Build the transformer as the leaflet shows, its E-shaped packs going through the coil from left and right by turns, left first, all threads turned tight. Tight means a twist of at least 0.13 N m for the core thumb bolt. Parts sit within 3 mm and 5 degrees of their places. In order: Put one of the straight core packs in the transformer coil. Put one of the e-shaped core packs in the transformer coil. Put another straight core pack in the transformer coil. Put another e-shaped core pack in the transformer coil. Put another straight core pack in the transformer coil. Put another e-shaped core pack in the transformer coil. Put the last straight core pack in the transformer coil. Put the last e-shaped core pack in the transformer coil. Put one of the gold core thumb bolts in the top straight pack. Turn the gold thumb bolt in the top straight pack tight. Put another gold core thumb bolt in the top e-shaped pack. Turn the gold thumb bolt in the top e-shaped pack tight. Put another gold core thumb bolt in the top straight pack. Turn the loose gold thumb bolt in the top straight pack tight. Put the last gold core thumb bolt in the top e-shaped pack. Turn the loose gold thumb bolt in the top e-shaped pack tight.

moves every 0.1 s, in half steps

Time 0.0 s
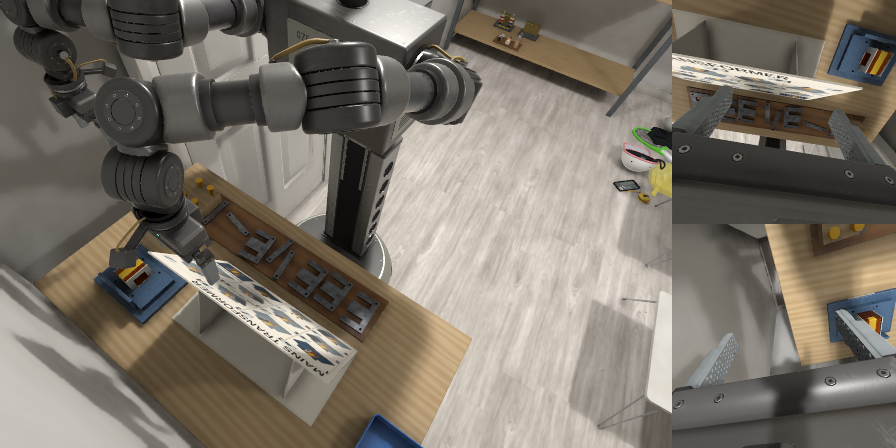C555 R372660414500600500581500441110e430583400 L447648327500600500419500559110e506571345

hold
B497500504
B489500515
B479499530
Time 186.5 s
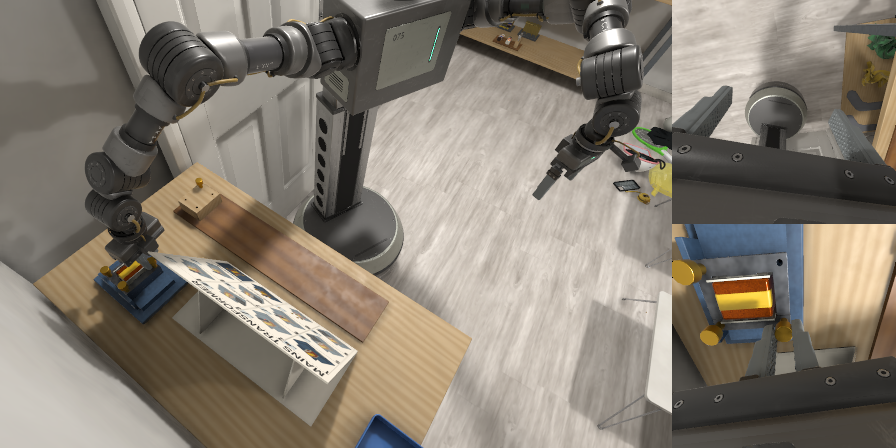C555 R403705356499600500554500584018e444593388 L641660391500600500416500445110e644584454

R502500502500626500500
R502500502500626498500
R502500502498626498500
R502500502498618500500
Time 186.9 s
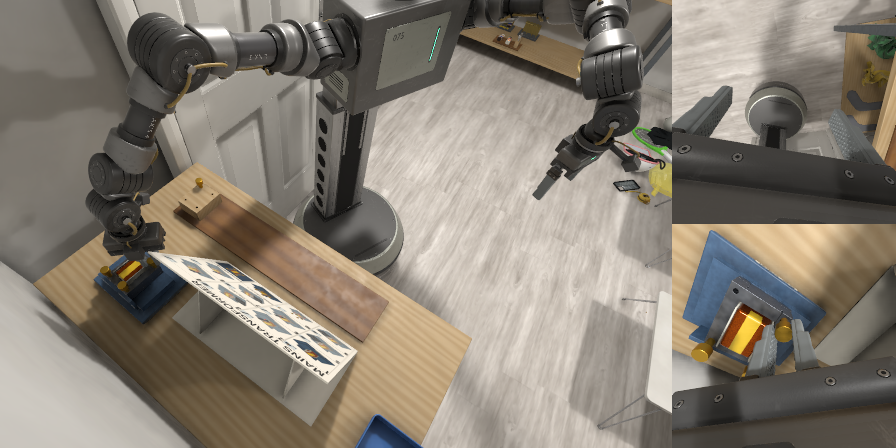C555 R403705356500600500599500510018e438591393 L641660391500600500416500445110e644584454

R502500502500576500500
hold
hold
hold
R502500502500500498510
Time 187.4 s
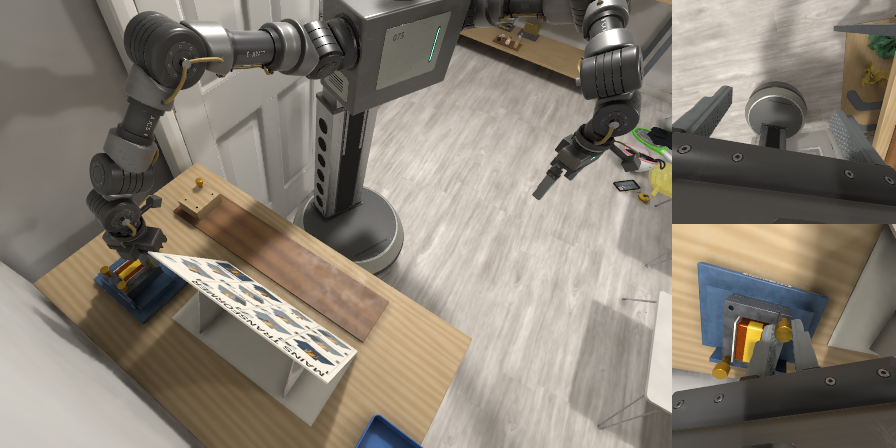C555 R403705356499600500599500487018e436591395 L641660391500600500416500445110e644584454

R502500504500500498507
hold
hold
R500498500500474500500
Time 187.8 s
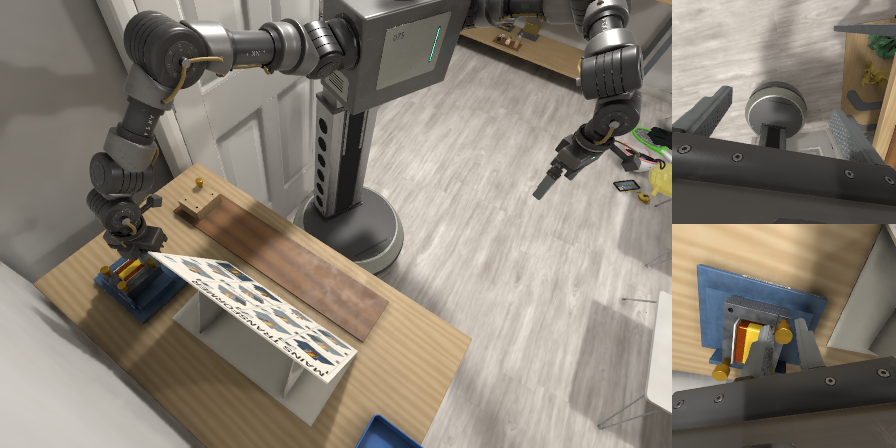C555 R403705356500600500599500486025e436591395 L641660391500600500416500445110e644584454

R500500500500432500500e512500490
R500500500500402500500
R500498500500390500500
R500498500500388502500
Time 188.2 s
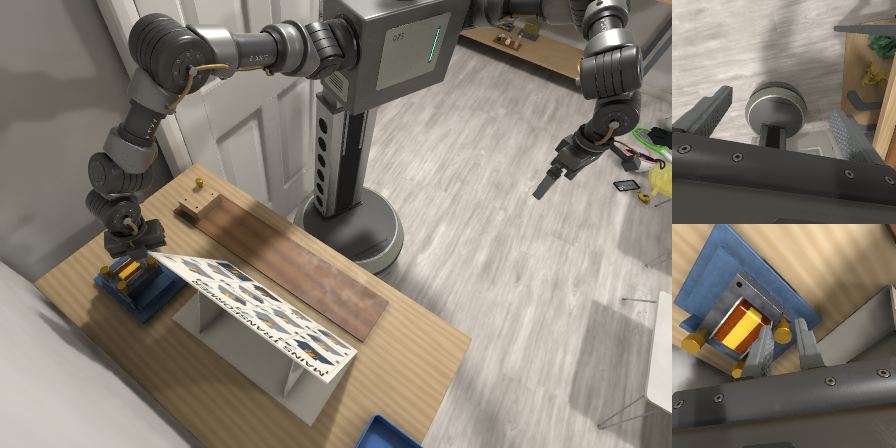C555 R403705356500600500589500545025e440592392 L641660391500600500416500445110e644584454

R500500500500388500500
R502500500500390500500
R500498500500390500500
R500500500500388500500
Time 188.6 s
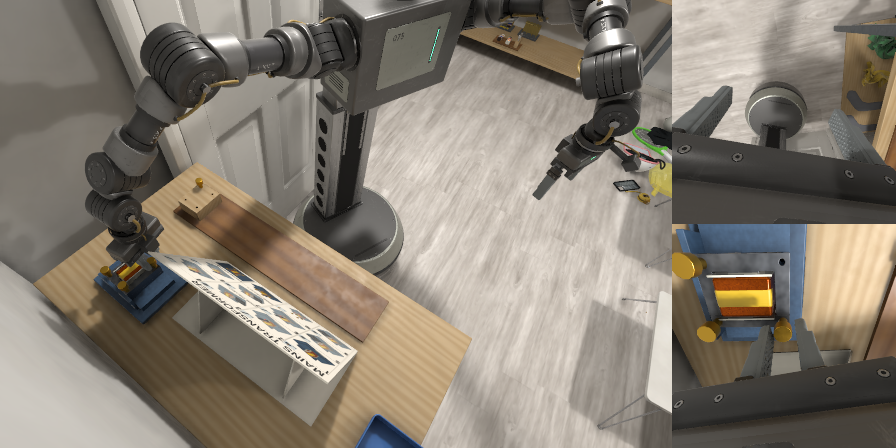C555 R403705356500600500530500595025e445593387 L641660391500600500416500445110e644584454

R500498500500388500500
R500500502500388500500
R500500500500388500500
R500500500500388500500
